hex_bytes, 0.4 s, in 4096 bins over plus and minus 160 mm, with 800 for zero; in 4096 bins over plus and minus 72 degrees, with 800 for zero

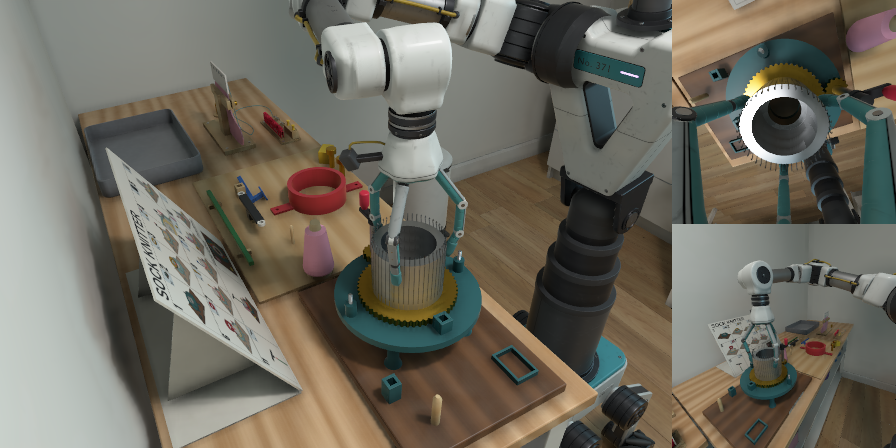R 83 491 597, 1 100 0, 39 0 92, 103, tips 0 -57 199, 50 29 200, -51 29 200. Base. Camera 648, -3 58 81, 100 5 0

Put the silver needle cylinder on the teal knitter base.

7F77FF82380080080068E80067E8259E292F85961E91D84D800800800
